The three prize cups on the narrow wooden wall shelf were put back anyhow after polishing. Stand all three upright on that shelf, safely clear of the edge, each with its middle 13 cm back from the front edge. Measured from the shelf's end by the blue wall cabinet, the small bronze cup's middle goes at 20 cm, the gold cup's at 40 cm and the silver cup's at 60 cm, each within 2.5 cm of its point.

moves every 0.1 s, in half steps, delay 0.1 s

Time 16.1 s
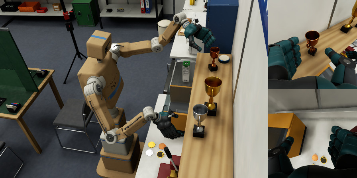C542 R531855547568572513491526404124t500422681i543572684m514572684r486572684l457572684e418858535 L592754640555549433423501437088t500558680i543445684m514445684r486445684l457445684e511788705

R491400493488504490500t500511500i500488500m500488500r500488500l500488500 L438480572
R495398493488502488500t500511500i500488500m500488500r500488500l500488500 L447484563
R497398492490502487500t500511500i500490500m500490500r500490500l500490500 L459490549502502502500
R498400490490504487500t500511500i500495500m500495500r500495500l500495500 L469492535
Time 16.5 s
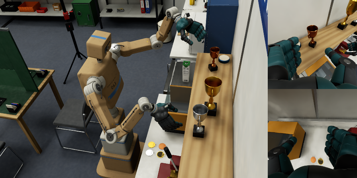C542 R530833545574567505490519402100t500433681i543559683m514559683r486559683l457559683e421848527 L580750655555549433423500437088t500558680i543444684m514444684r486444684l457444684e510790720

R502400490488504488500t500502500i500499500m500499500r500499500l500499500 L481496519
R504400489488504488500t500510500i500495500m500495500r500495500l500495500 L491500509
R506400489488504488500t500503500i500498500m500498500r500498500l500498500
R508402487486504486500t500500499i500499500m500499500r500499500l500499500
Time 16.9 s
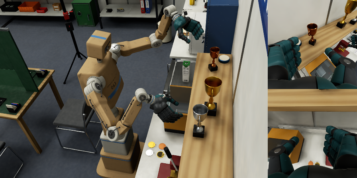C542 R531811543580560498489511401088t500440681i543554684m514554684r486554684l457554684e427835522 L578749658555550433422501437088t500558680i543444684m514444684r486444684l457444684e509789725

R512402486486504486500t500509500i500497500m500497500r500497500l500497500
R516402485488506486500t500502500i500501500m500501500r500501500l500501500
R520404483487506484500
R524406484485504484500
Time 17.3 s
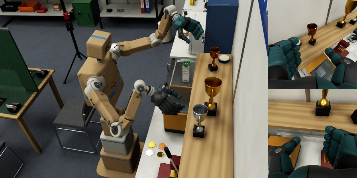C542 R535789539585551489486503401082t500444681i543553684m514553684r486553684l457553684e435824521 L578749658555550433422500437088t500558680i543444684m514444684r486444684l457444684e509789725

R528408482485504484500i500501500m500501500r500501500l500501500
R529412481485506484500t500499500
R529422481485506484500
R528434486488506486500
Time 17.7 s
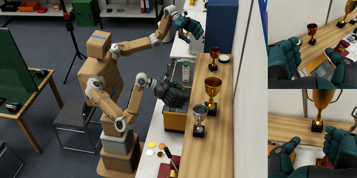C542 R541772535589542483483495402084t500444681i543554684m514554684r486554684l457554684e444815524 L578749658555550433422500437088t500558680i543444684m514444684r486444684l457444684e509789725

R524450486490504487500
R519464491493502491500
R507482495497502494500
R500494498
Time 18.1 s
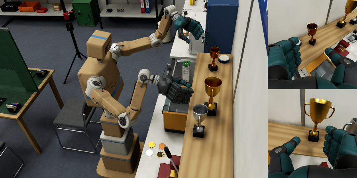C542 R547759532591534477480488403084t500444681i543554684m514554684r486554684l457554684e450810528 L578749658554550433422500437088t500558680i543444684m514444684r486444684l457444684e509789725

hold
hold
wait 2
R494502503 L498500500
R492502503 L500500500
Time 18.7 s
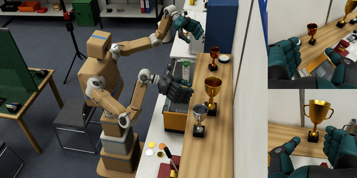C542 R547759531592533477479489403084t500444681i543554684m514554684r486554684l457554684e450810529 L578749658554550433422500437088t500558680i543444684m514444684r486444684l457444684e509789725

L498500500
hold
hold
R509510495t500505500i500494500m500494500r500494500l500494500
R524520486t500510500i500489500m500489500r500489500l500489500
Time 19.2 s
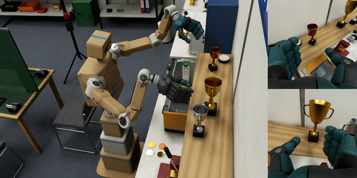C542 R547759532592533477479489403084t500444681i543554684m514554684r486554684l457554684e450810528 L578749658554550433422500437088t500558680i543444684m514444684r486444684l457444684e509788724

R539532478t500506500i500498500m500498500r500498500l500498500
R549536474t500501500i500499500m500499500r500499500l500499500
R556536471t500504500i500496500m500496500r500496500l500496500
R559530475t500507499i500496500m500496500r500496500l500496500
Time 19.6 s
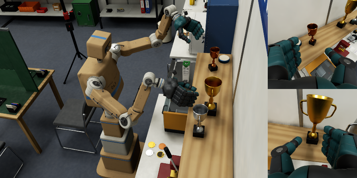C542 R553764528591533477480489403072t500449681i543548684m514548684r486548684l457548684e452813531 L578749658555550433422500437088t500558680i543444684m514444684r486444684l457444684e509789724

R557520477t500517497i500492499m500492499r500492499l500492499
R552512484t500503500i500497500m500497500r500497500l500497500
R545504487t500508499i500495500m500495500r500495500l500495500
R537500492t500496501i500501500m500501500r500501500l500501500
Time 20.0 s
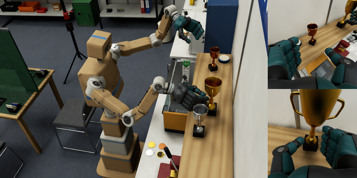C542 R568770522591534477480489403058t500459679i543542683m514542683r486542683l457542683e456813535 L578749658554550433422500437088t500558680i543444684m514444684r486444684l457444684e509789724

R529500493t500496501i500501500m500501500r500501500l500501500
R520500497
R508500499
Rt500498500
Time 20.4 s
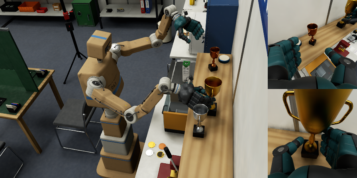C542 R576770520591533477480489403060t500456680i543542683m514542683r486542683l457542683e459810539 L578749658554550433422500437088t500558680i543444684m514444684r486444684l457444684e509789724

hold
R496500501500500498500
hold
R496500501
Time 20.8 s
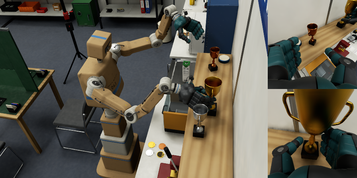C542 R576770520592533477480489403062t500454680i543542683m514542683r486542683l457542683e460810539 L578749658554550433422500437088t500558680i543444684m514444684r486444684l457444684e509789724

hold
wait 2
R494498499
hold
hold
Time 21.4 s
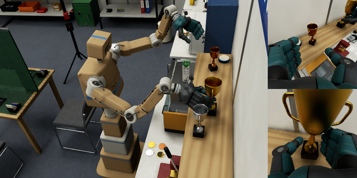C542 R576770519592532477480489403062t500454680i543542683m514542683r486542683l457542683e459810539 L578749658554550433422500437088t500558680i543444684m514444684r486444684l457444684e509788724

hold
R496502501t500506500i500495500m500495500r500495500l500495500
R494504503t500511500i500489500m500489500r500489500l500489500
Rt500512500i500488500m500488500r500488500l500488500
Rt500512500i500488500m500488500r500488500l500488500
R494500501t500513500i500501500m500488500r500488500l500488500
